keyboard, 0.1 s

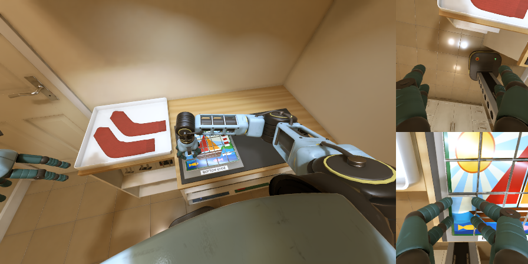R -43 577 282, 0 100 0, 98 0 20, 29, tips 19 -22 130, 19 23 130, -19 23 130, -19 -22 130. L -420 348 93, 0 100 0, 93 0 37, 112, tips 19 66 131, 19 -66 131, -19 -66 131, -19 66 131. Base. Camera 630, 0 82 58, 100 0 0

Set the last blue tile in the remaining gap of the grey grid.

R> f2 x15
